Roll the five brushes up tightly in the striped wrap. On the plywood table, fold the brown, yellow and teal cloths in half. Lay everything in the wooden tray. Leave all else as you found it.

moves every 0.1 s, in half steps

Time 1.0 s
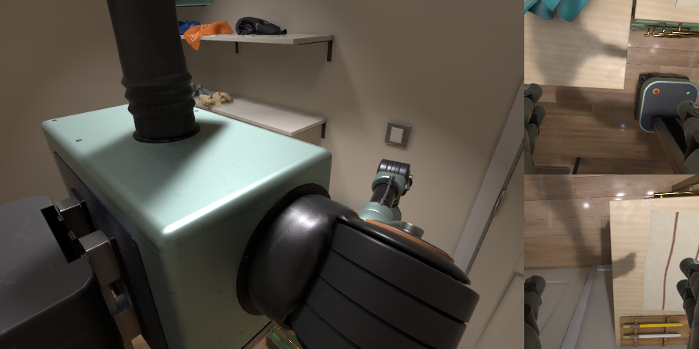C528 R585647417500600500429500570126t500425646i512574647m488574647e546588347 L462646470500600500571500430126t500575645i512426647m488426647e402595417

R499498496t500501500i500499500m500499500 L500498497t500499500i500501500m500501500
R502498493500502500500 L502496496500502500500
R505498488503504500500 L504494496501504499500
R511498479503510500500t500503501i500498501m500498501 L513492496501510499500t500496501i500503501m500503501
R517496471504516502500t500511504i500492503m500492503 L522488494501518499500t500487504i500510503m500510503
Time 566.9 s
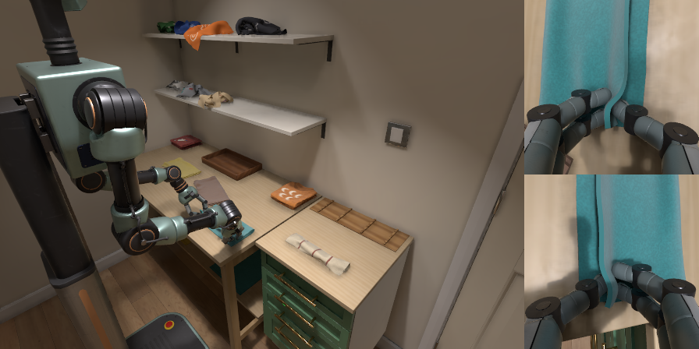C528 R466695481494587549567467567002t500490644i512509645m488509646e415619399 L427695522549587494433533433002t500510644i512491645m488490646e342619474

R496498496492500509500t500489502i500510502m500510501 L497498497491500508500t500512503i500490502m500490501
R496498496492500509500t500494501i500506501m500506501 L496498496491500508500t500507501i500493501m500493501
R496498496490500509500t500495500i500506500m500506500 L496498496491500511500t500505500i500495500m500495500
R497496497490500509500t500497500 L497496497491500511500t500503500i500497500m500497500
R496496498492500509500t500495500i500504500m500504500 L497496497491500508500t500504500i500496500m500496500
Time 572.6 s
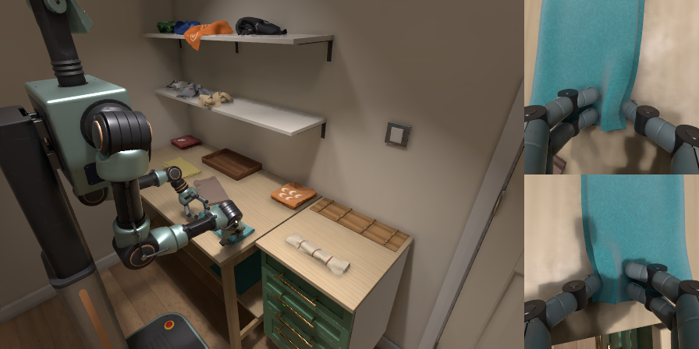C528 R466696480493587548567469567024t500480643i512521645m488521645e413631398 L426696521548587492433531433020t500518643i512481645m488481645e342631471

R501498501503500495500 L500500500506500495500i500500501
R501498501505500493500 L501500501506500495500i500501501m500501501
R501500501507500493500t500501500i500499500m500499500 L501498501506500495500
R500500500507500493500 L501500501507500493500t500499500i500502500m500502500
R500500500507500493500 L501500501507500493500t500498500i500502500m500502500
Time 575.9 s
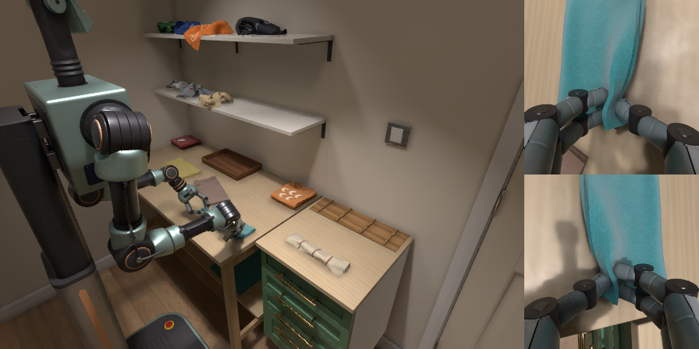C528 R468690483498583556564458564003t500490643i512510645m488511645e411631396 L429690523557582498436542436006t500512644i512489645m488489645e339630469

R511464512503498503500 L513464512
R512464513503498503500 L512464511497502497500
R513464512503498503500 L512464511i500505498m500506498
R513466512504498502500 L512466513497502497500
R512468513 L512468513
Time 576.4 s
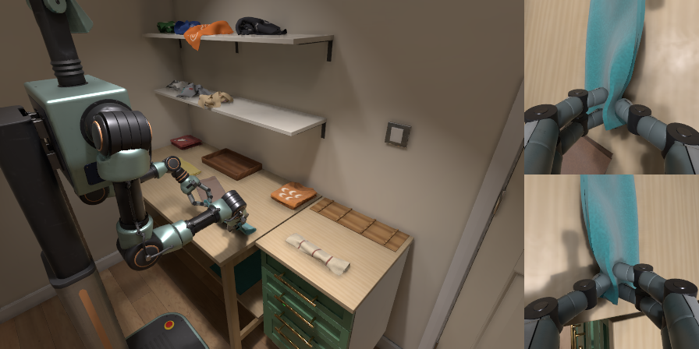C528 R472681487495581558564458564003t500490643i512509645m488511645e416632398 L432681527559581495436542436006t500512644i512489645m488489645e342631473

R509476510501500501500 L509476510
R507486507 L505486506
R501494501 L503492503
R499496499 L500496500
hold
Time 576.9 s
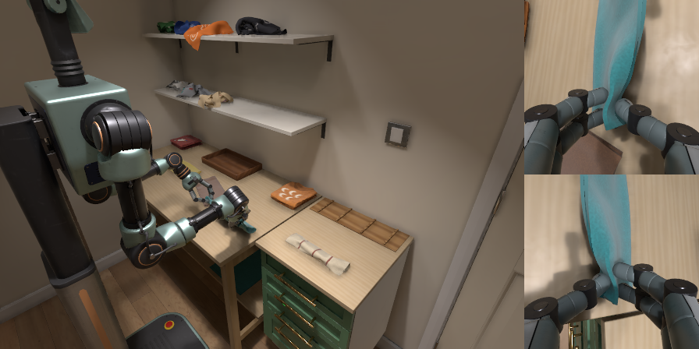C528 R473678488495581559564458564003t500490643i512509645m488511645e418632399 L434679528559581495436542436006t500512644i512489645m488489645e343631475

hold
L499498499
R501494501 L500494500
R503488503 L503488503
R508478506503498500500 L507478507500502497500
R511468509 L509468510
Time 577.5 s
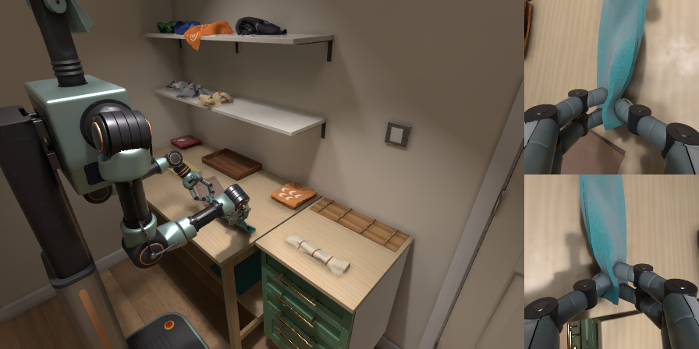C528 R474676489495580559564457564003t500490643i512509645m488511645e419632400 L435676529559580495436543436006t500512644i512489645m488489645e344631476

R511464509 L511462512
R508462509503500500500 L511462509500500497500
R508462509 L509462508
R507462507503498500500 L505462506500502497500
R505460506 L505462506500502497500
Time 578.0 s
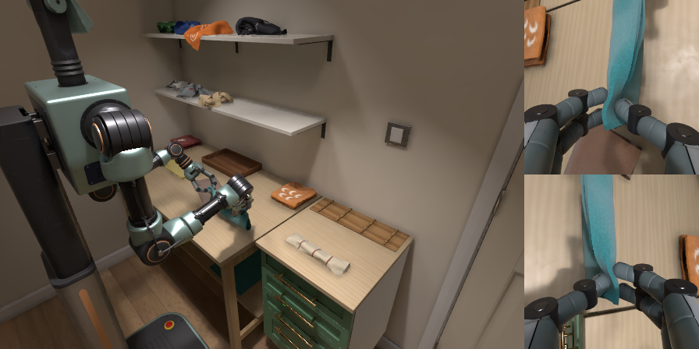C528 R477666492494579561564456564003t500490643i512509645m488511645e423632402 L438666532561579494437544437006t500512644i512489645m488489645e346632479

R505462506504500499500 L505462506502500496500
R505462506 L504460504502500496500
R503462503503498497500 L503462503
R501470501 L501472501500502497500
R500484500501500499500 L501482501
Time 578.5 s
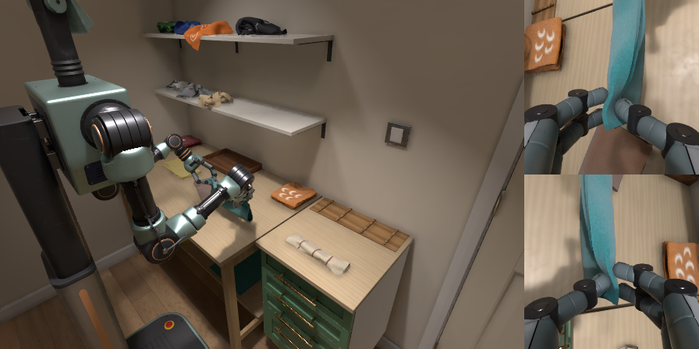C528 R478657493495578563562454563003t500490643i512509645m488511645e425632404 L439657533563578494437546437006t500512644i512489645m488489645e348632482

R500490500
hold
hold
hold
hold
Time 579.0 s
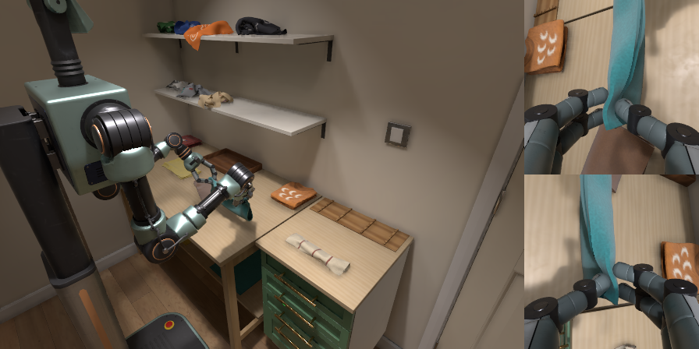C528 R478656493495577563562453563003t500490643i512509645m488511645e425632404 L439656534563577494437547437006t500512644i512489645m488489645e348632482

hold
hold
B500501500
B501508500
B501521501
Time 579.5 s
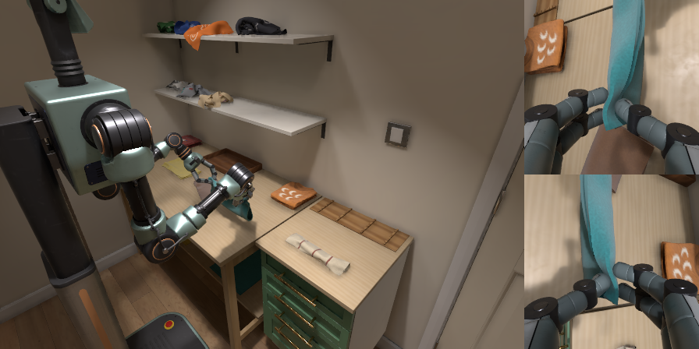C528 R478656494495577563562453562003t500490643i512509645m488511645e425632405 L439656534563577494437547438006t500512644i512489645m488489645e347632483

R496498504500500500500 B502536502
B503548502
B503556502
B503559503
B503555503
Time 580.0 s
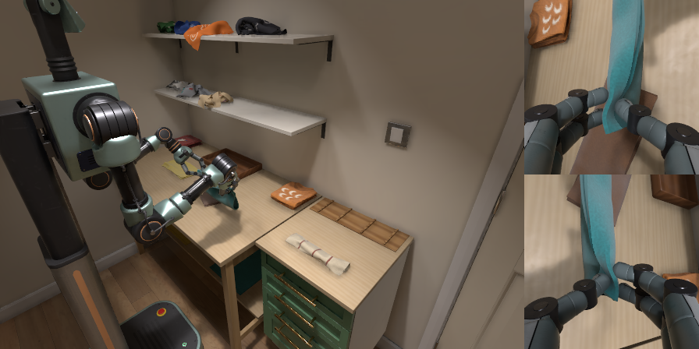C528 R462656513494577563562453563003t500490643i512509645m488511645e408632425 L423656553563577495438546437006t500512644i512489645m488489645e330632503

B503549502
R505500490 L505496490 B502540502
B501526501
B501512501
B503506500
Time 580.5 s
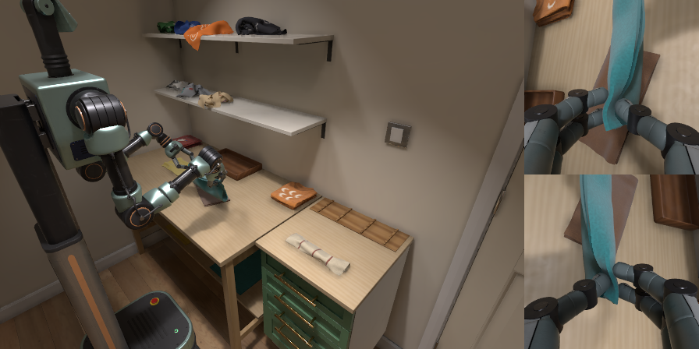C528 R447656530494578563561453563003t500490643i512509645m488511645e396632439 L407656569564577495438547436006t500512644i512489645m488489645e318632516

B508512500
B513524500
B519536501
B523545501
B527552502
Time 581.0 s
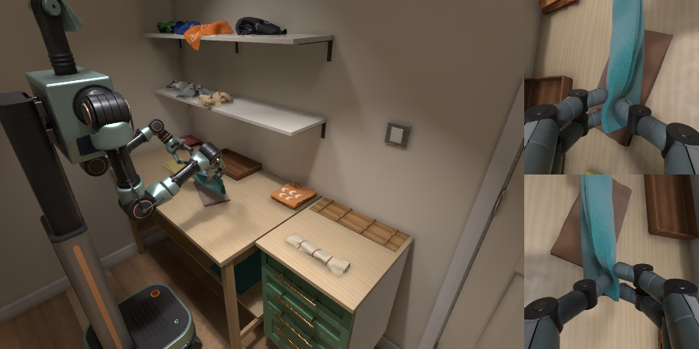C528 R443656545494577563562453563003t500490643i512509645m488511645e391632455 L403656584563577496438547437006t500512644i512489645m488489645e313632532

B529555502
B530556501
B530556501
B528552501
B525548501
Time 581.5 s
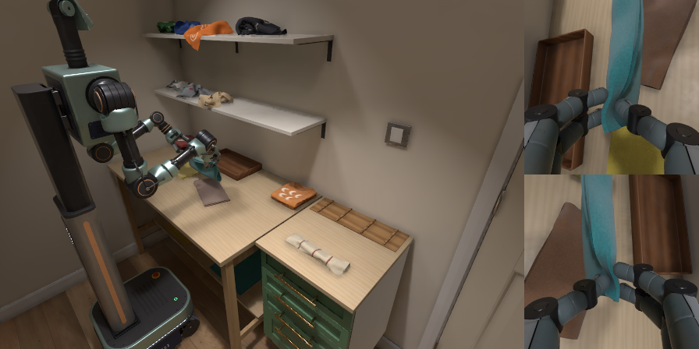C528 R434656576493577563561453564003t500490643i512509645m488511645e382632488 L394656615563577496439547436006t500512644i512489645m488489645e303632564

B522542501
B517533501
B512523501
B506512500
hold
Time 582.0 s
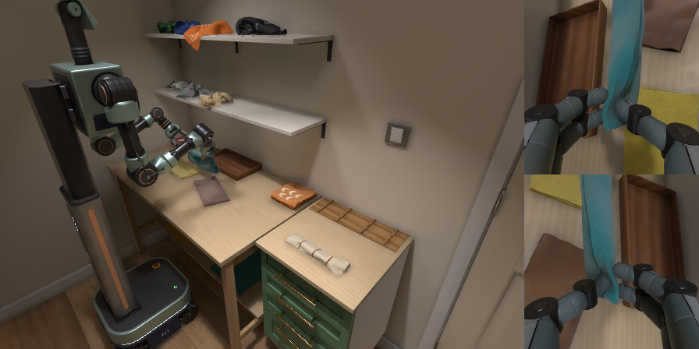C528 R427656597493578563561453564003t500490643i512509645m488511645e376632505 L386657636563577495439546436006t500512644i512489645m488489645e297632581

hold
hold
hold
hold
hold
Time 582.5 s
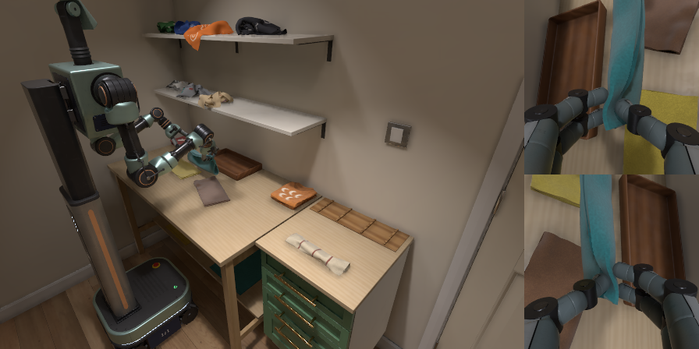C528 R427656596493577563561453564003t500490643i512509645m488511645e376632505 L387656635563577496439547436006t500512644i512489645m488489645e297632581

hold
hold
R500498500501500499500 L501498499501500499500
R503498503 L504498504
R508496512503500497500 L506496513504500496500
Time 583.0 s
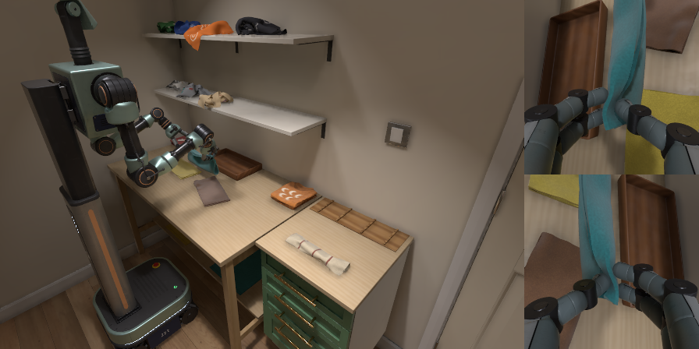C528 R427656596494577563561452564003t500490643i512509645m488511645e376632505 L387656636564577496439547436006t500512644i512489645m488489645e297632582

R512496519505502493500 L512496519506500495500
R514498525508502491500m500494499 L517496525509500492500
R518496529509502489500 L522496531510502491500
R525496534509504489500t500507498 L526496536510500491500
R529498539509504489500m500494498 L529496539513500491500
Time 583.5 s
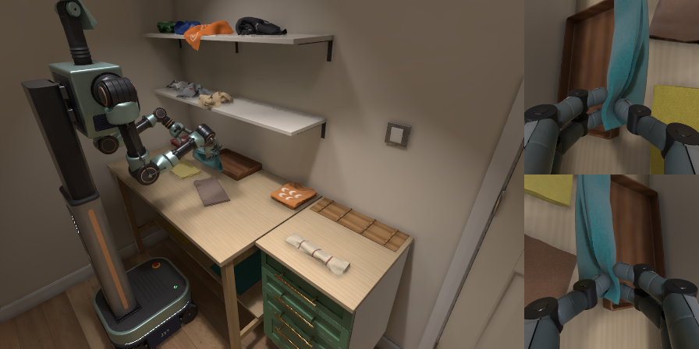C528 R433655604501573568558444559003t500490644i512509645m488511646e377631510 L393656643569573502442556441005t500511644i512489645m488489645e299632587

R529498539509502486500i500495499 L530496540513500491500
R530496537509502486500t500507497m500493497 L532498539512500492500
R533498535509504489500t500508497 L532498536512498492500
R533500535508504491500i500494498 L533498535512498492500
R532500533506502489500 L535502533512498492500
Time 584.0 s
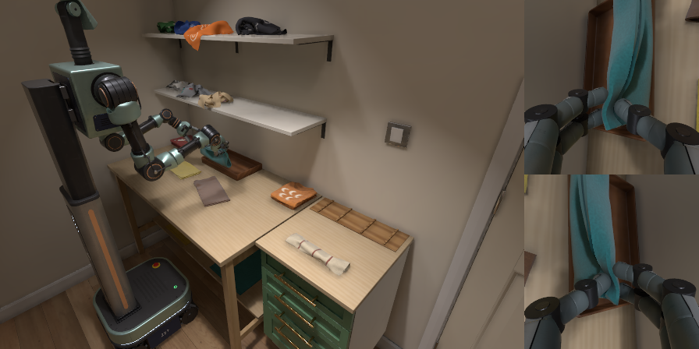C528 R441655614509567573553434553002t500491644i512509646m488510646e380630516 L401656653573567509447566447005t500511644i512489645m488489645e304631593

R535502533508502488500 L535502533512498492500
R535506533508504491500m500493498 L535504533510498494500t500491497i500506498m500507498
R535506533508504491500t500509496i500493497m500492497 L535506533510496494500t500493497m500506498
R533506535505502490500t500508497i500494498 L535508533507496493500t500493497
R533508535505502490500m500492497 L535508533509496495500t500491496i500507498m500508497
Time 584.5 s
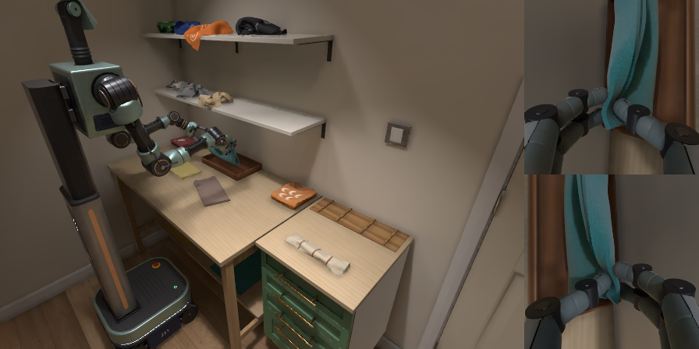C528 R452657625518561577547426548002t500491644i512509646m488510646e386628523 L413658664578561517453574452005t500511644i512489645m488489646e311628598

R533510535505504493500t500509496i500493497 L532510533507496496500
R533512535503504495500i500494497 L532512533507498496500t500489495i500509497m500509496
R532514533502502493500t500510496i500493497m500491497 L532514533507498496500t500492497i500506498m500507498
R532518530502502493500t500508496m500492497 L532518533506496498500t500491496i500507497m500508497
R530520527503504495500 L530520527504496499500t500489495i500508497m500509497
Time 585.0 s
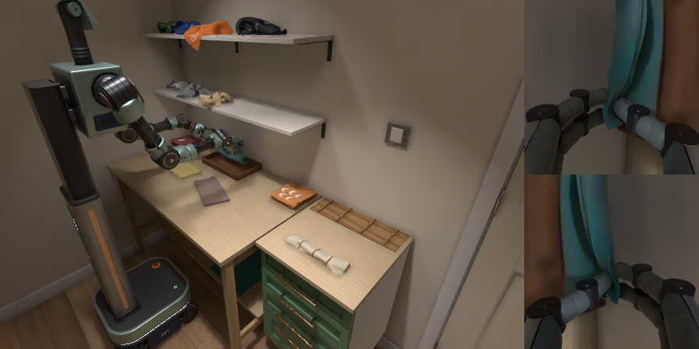C528 R462662635523558578544422545001t500491644i512509646m488510646e394624530 L422662674579557523456578456004t500511644i512490646m488489646e318624605

R524518524t500511495i500492497m500490496 L526518523504498499500t500486494i500510496m500511496
R520514520t500509496i500493497m500491497 L520516520t500487494i500509496m500510496
R516512515500502497500m500492497 L513512515t500492497i500506498m500507497
R509508508 L508508509501498499500
R503504503501500499500 L504502504
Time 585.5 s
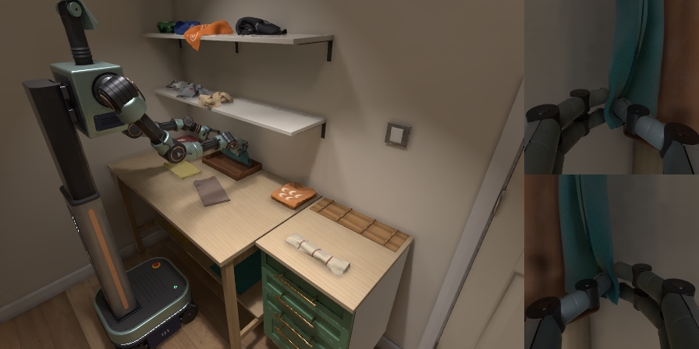C528 R467666640526556578543420543001t500491644i512509646m488510646e399620535 L428667680579556525457580457004t500511645i512490646m488490646e324620611

R500500500
hold
L499498499
hold
hold
hold
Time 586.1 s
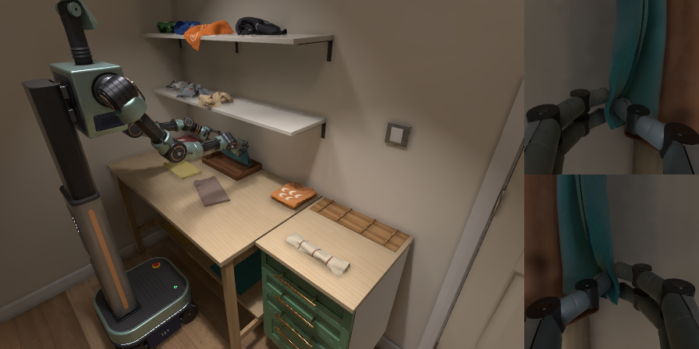C528 R467667640526556579543420543001t500491644i512509646m488510646e400620535 L428667680579556526458580457004t500511645i512490646m488490646e324620611

R500498500 L500498500
R503498503 L503498503
R509500508501500499500 L509500508501500499500
R515504514 L513504512
R516510515501500499500i500494498 L516508515501500499500
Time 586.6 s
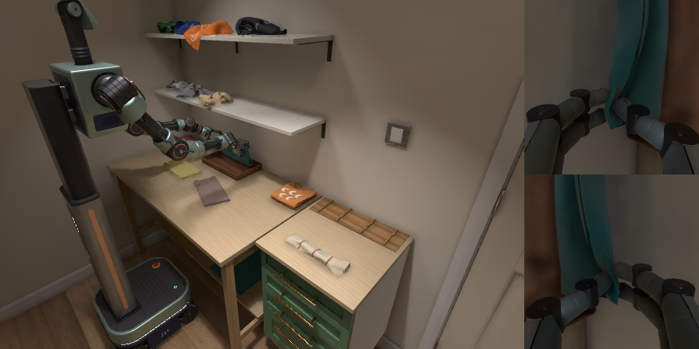C528 R469667642526555579542420542001t500491644i512509646m488510646e402618538 L430667681579555526458580457004t500511645i512490646m488490646e326618613

R516512515 L515512516
R511518509499500501500 L509518510500500500500
R504522502497500503500 L503524503497500503500
R497526497494500505500 L499526499494500508500
R496526496491500508500 L496526496491500511500
